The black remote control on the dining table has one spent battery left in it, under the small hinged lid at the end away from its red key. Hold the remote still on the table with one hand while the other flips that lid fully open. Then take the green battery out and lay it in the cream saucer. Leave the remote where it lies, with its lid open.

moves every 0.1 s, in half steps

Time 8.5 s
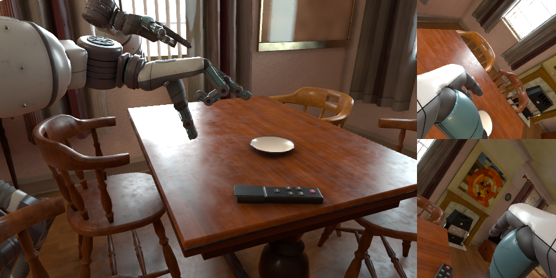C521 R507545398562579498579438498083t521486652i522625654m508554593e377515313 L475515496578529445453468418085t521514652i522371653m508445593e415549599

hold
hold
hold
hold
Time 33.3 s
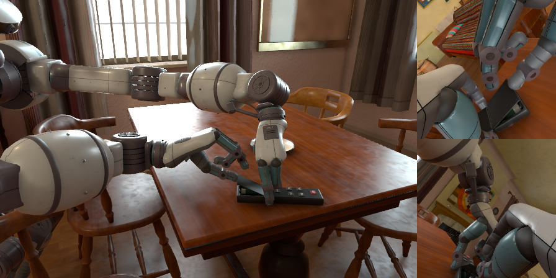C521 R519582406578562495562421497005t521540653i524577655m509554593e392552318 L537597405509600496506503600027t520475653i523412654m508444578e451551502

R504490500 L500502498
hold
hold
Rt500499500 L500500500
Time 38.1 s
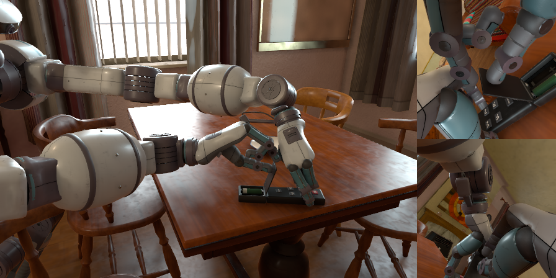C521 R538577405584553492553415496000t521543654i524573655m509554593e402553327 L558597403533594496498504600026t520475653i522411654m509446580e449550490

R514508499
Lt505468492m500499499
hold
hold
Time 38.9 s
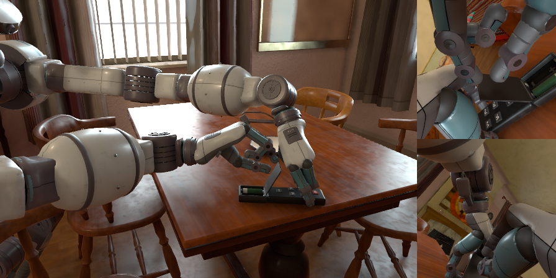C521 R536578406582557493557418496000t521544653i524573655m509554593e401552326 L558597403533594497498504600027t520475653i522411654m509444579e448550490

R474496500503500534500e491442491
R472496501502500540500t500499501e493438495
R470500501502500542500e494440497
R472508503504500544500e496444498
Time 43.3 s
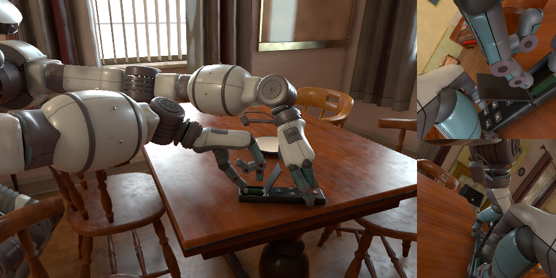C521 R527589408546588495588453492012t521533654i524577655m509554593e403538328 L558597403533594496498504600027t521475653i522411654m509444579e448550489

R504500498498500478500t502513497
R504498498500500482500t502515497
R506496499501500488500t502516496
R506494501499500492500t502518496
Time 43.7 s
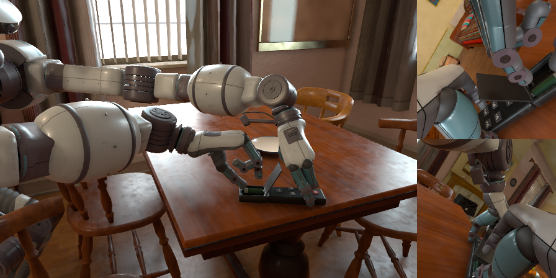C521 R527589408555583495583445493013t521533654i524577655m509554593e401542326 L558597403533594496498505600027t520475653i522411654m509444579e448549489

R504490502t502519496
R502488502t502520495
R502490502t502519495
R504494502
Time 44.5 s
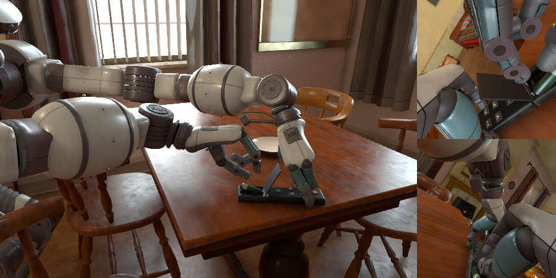C521 R526585410557582494582443493001t522545652i524577655m509554593e401540326 L558597403533594496499504600027t521475653i522411654m509444579e448549489

R490498499500500502500
R488496497501500506500
R487490493501500512500t500499500
R489484487502500520500
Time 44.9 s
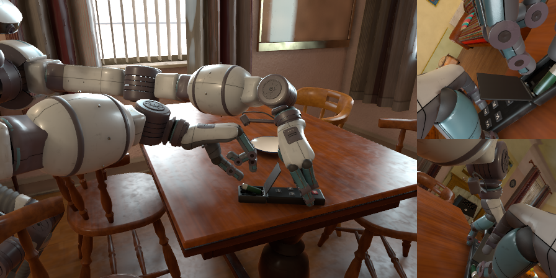C521 R523584409554584495584446493005t521540653i524577655m509554593e400538325 L558597403533594496499504600027t521475653i522411654m509444579e448549489

R491486487502500518500
R495490492501500512500 L502512500
hold
hold
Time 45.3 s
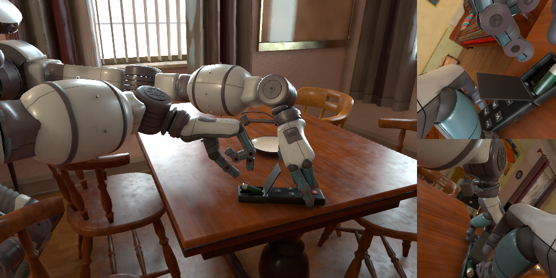C521 R521582408546588496588453492006t521539653i524577655m509554593e399535324 L558597403533594496499504600027t521475653i522411654m509444579e448549489

hold
R504502500497486508500t500498500i500502500e494482497
R508502497494472517500
R509498493492460523500
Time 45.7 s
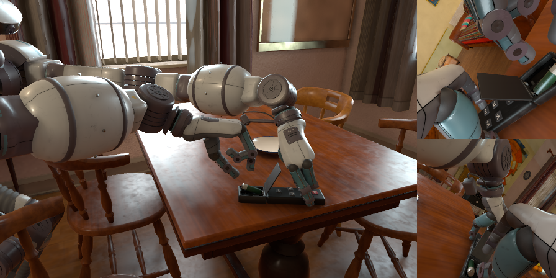C521 R522582408542591497591458501008t521538653i524578655m509554593e398532324 L558597403533594497499504600027t521475653i522411654m509444579e448549489

R509500493494452525500
R511498493494450525500e492452503
R511496493496452520500e501456510
R512496495498454518500
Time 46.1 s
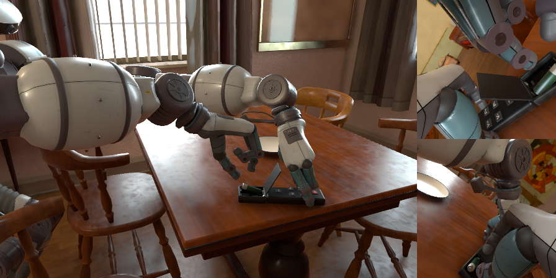C521 R522582407527596504591474533009t521537653i524579655m509554593e397524324 L558597403533594497499504600027t521475653i522411654m509444579e448549489

R512498495499456516500
R512502495499454514500e521546508
R512502497499452514500e533582513
R512506495501448514500e538592521
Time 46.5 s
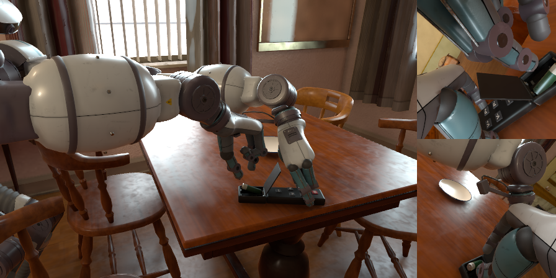C521 R524582407515599509578483560009t521537653i524579655m509554593e401530326 L558597403533594497499504600027t521475653i522411654m509444579e448549489

R512506495503442512500e548574536
R510508495507436509500e555558549
R510510497511434507500e560548561
R510514497513438505500
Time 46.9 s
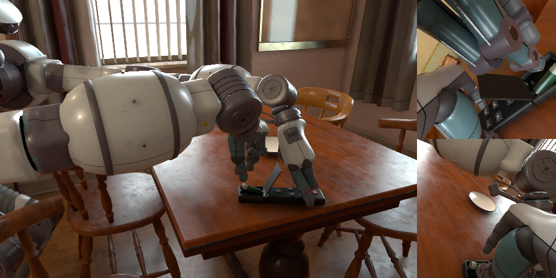C521 R525582406503598517547484587009t521537653i524579655m509554593e410543335 L558597403533594497499504600027t521475653i522411654m509444579e448549489

R508520499512444503500
R506526501510454503500
R504532504508468501500
R503536506504482502500
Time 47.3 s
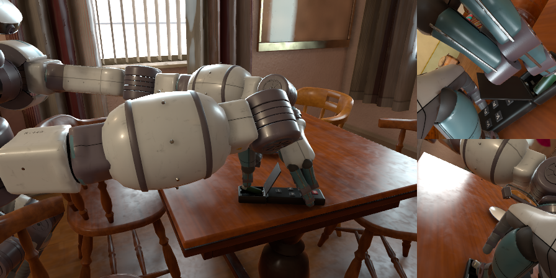C521 R525586406496597525518476595009t521537653i524579655m509554593e420550347 L558597403533594497499504600027t522475653i522411654m509444579e448549489

R501538506
R501534508e502508504 L500512500
R501528506
R500518504
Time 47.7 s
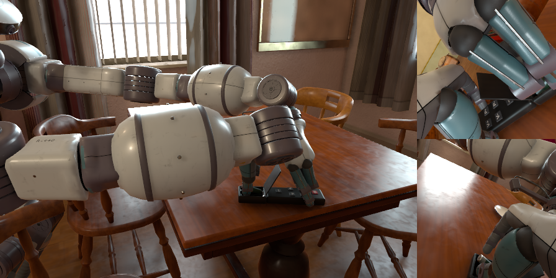C521 R525593408494597526515475596009t521537653i524579655m509554593e421553349 L558597403533594497498504600027t521475653i522411654m509444579e448550489

R500510502 L502512500
hold
hold
hold
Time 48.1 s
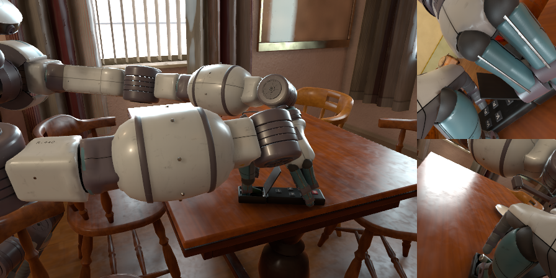C521 R525594408495597525515476596008t521538653i524579655m509554593e421553349 L558597403533594497498504600027t521475653i522411654m509444579e448550489

R502504500t500503500i500497500
Rt500505500i500495500
Ri500495500
Rt500499500i501495500
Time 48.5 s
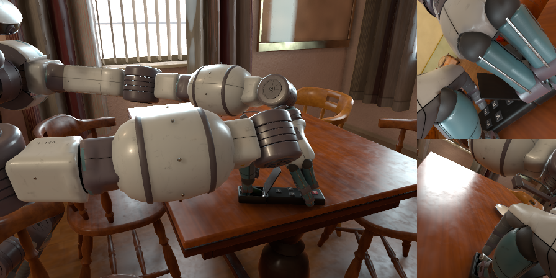C521 R525594408495597525515476596004t522541653i524575655m509554593e421553349 L558597403533594497498504600027t521475653i522411654m509444579e448550489

R502500500t500505498i501494498
R502498500i501495498m500500498
R502496500t500507498i500495498m500500497
R502492500t501507499i501495499m500500497
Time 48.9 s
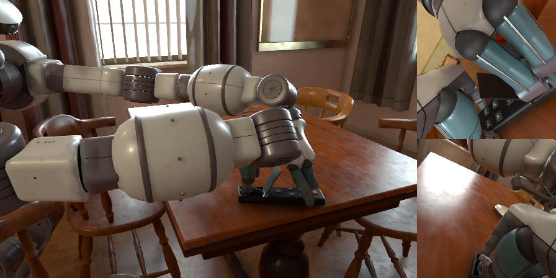C521 R525593408495597525515476596001t521542652i524572654m509555591e421553349 L558597403533594497498504600027t522475653i522411654m509444579e448550489

R500488500t501508499i501494499m500500497
R500484500t501508498i501494498
R500482500t500505499i500497499m500500498
R502478500t500502500
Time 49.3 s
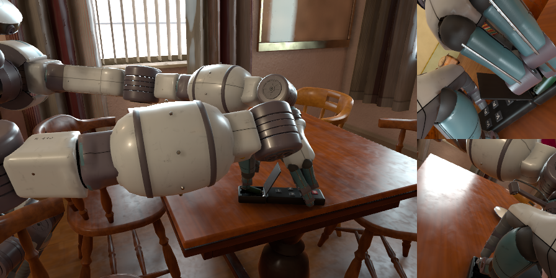C521 R525590408495597525515476596000t522548651i525566653m509555588e421552348 L558597403533594497499504600027t521475653i522411654m509444579e448550489

R502470500t500501500
R502468500t500502500i500498500
R500478500t499498501i499503502m500500506
Rt500501502i500501502
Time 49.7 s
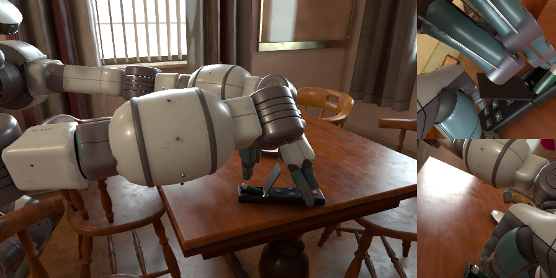C521 R525584408495597525515476596000t521548652i525567654m509554589e421549349 L558597403533594497499504600027t521475653i522411654m509444579e448550489

Rt500502501i500499501m500500504
Rt500504500i500496500
Rt501510497i502490497m500500499
Rt502521492i504478491m500499496 L502502500500500500500
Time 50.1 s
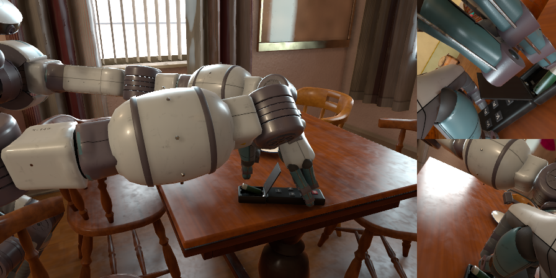C521 R525584408495597525515476596000t521550653i525566655m509554593e421549348 L558597403533594497498504600027t522475653i522411654m509444579e448550489

Rt504531486i506469485
Rt504530486i506471485m500500496
Rt504528487i506472486m500500496 L500504500
Rt504527486i506473486m500500496
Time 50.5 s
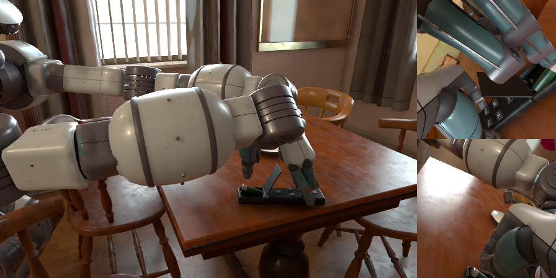C521 R525584408494597525515476596000t520552652i525564654m509554587e421549348 L558597403533594497499504600027t524475653i522411654m509444579e448549489

R500502500500498500500t504523488i506477488m500500498 L500506500
R500504498498496500500t502507495i503493496m500500503 L500508500
R502506496498494500500t501488500i500512501m500500507 L500510500
R501508494498494500500t500482501i499519502m500501507 L502512500
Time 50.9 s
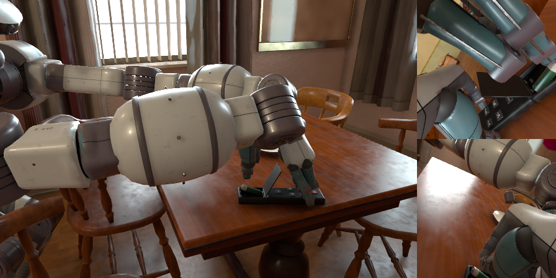C521 R524584408494597524513476596000t521549651i526566654m509554589e421549350 L558597403534594497499504600027t523475653i522411654m509444579e448549489

R501508494498494500500m500501504 L502514500e500498502
R501508494498494500500t500492501i499508501 L502516500
R504508496498492500500i499501500 L502518502
R503508494498492502500t500501501i499499500 L502520500
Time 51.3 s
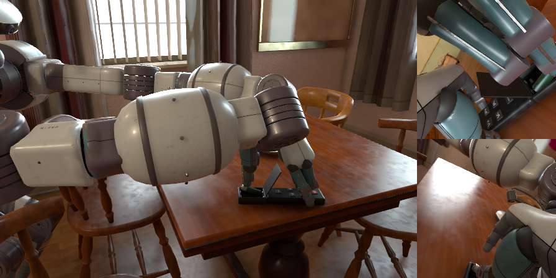C521 R524585407493597523508477597014t521534652i524582656m509555593e423549352 L558597403534594497498503600027t523475653i522411654m509444579e448548489

R501508494498494502500i499498500 L502522500t504468491
R501508494498494500500
R502516498t501501500 Lt502469492
R502524502498496500500
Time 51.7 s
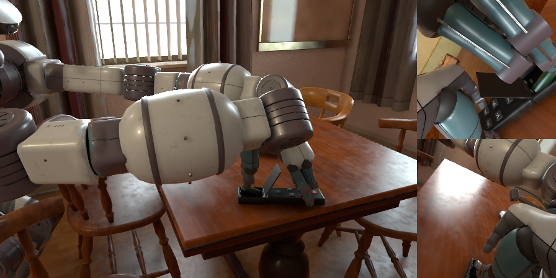C521 R524586406492597522504478598012t521535653i523581656m509555593e424549354 L558597403534594498498503600027t522475653i522411654m509444579e448549489

R502530504t501501500
R502530504t500501500
R500528504t500501500
R500522502
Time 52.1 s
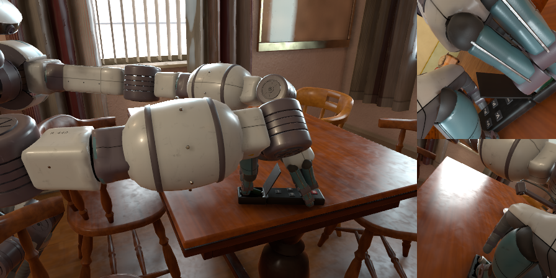C521 R524592407492597521503479598011t521536653i523581656m509555593e424552354 L558597403534594498498503600027t522475653i522411654m509444579e448549489

R502514502
hold
hold
hold
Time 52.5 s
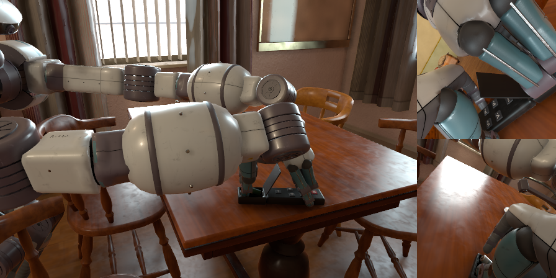C521 R524593407492597521503479598011t521537653i523581656m509555593e424553354 L558597403534594498498503600027t522475653i522411654m509444579e448549489

hold
hold
R504506500
hold
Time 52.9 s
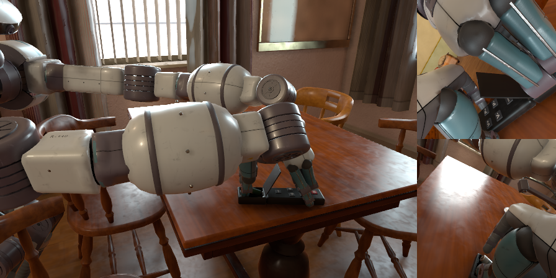C521 R524593407492597521503479598011t521537653i523581656m509555593e424553354 L558597403534594498498503600027t522475653i522411654m509444579e448549489

Rt500501500
R504504498
hold
hold
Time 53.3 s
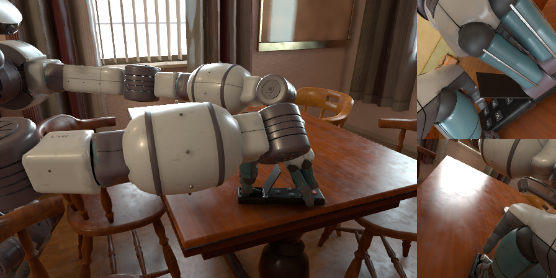C521 R524593407492597521503479598010t522537653i523581656m509555593e424553354 L558597403534594498498503600027t522475653i522411654m509444579e448549489

Rt500502500i501495500
R506506499t500504500i501493500
Ri501493499
Rt500504500i501493499
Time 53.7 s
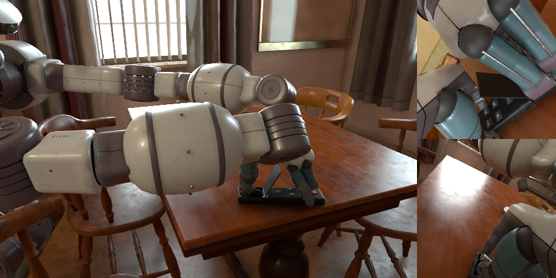C521 R524593407492597521503479598003t522541653i524574656m509555593e424553355 L558597403534594497498503600027t522475653i522411654m509444579e448549489

Rt500504500i501494500
Rt499500500i500499500
Rt501510496i502488495m500500498
Rt502522492i504477490m500499496
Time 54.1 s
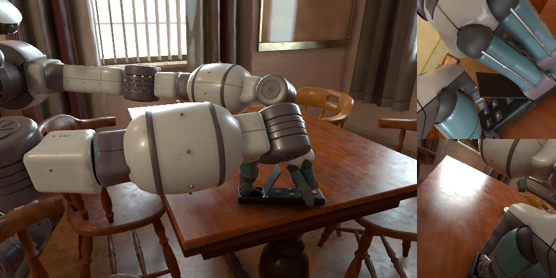C521 R524593407492597521503479598001t522542653i525572655m509555592e424553355 L558597403534594497498503600027t522475653i522411654m509444579e448549489

Rt503530488i505470486
Rm500500496
R504502500i504470486m500500496
R506500499m500500496
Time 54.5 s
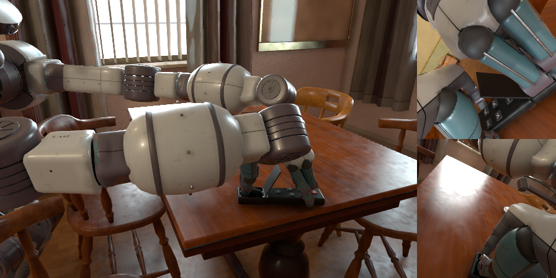C521 R524593407492597521504479598000t522543652i525571655m509554587e424553355 L558597403534594498498503600027t522475653i522411654m509444579e449549490

R506498501m500500496
R506498501
R506498501t505529489i505471487m500500496
R506498499
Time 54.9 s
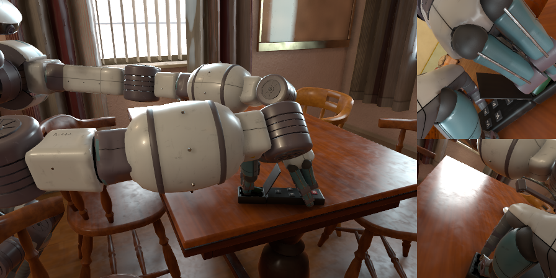C521 R525592407492597521504479598000t521543653i525570655m509554582e425552356 L558597403534594497498504600027t522475653i522411654m509444579e449549490

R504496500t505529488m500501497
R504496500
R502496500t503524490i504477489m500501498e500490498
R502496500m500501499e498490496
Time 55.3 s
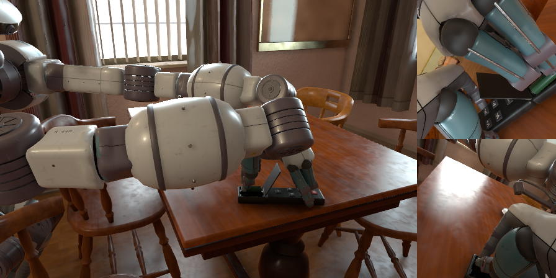C521 R525591407492597521503479598000t521550651i526563653m509555579e425551356 L558597403534594497498504600027t522475653i522411654m509444579e449549490

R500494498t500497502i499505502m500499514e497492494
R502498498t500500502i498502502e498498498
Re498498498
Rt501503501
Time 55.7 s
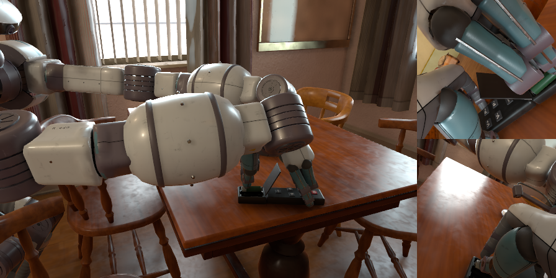C521 R524589407492597521503479598000t521548653i525566655m509554593e425550355 L558597403534594497498504600027t522475653i522411654m509444579e449549490

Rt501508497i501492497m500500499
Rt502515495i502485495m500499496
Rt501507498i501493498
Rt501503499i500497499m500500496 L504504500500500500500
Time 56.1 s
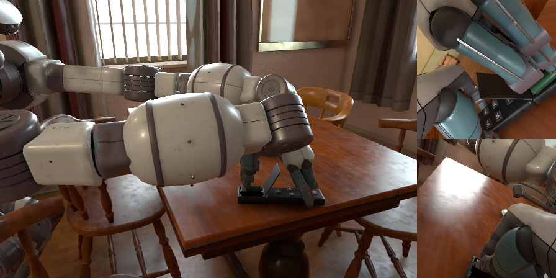C521 R524589407492597521503479598000t520549653i525564655m509554590e425550355 L558597403534594497498504600027t522475653i522411654m509444579e449549490

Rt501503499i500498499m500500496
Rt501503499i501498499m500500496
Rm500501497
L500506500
